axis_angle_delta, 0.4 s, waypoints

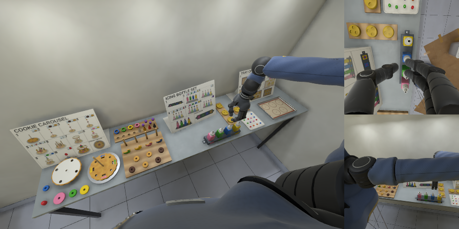R 573 -559 192, 1 1 -100, -100 -9 -1, 15, tips 0 -19 177, 15 18 178, -15 18 178. Base. Head -15 50. Camera 136 -22 887, 61 -16 -77, -26 -97 0

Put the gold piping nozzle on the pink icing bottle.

position: 3.7 13.7 3.1; rotation: -0.01 0.07 1.00 7.3; gripper: 1.4; thumb: 0.0 0.0 0.0; index: 0.0 -0.1 0.0; middle: 0.0 0.0 0.0
base: 0.0 0.0 0.0
head: 0.1 0.0
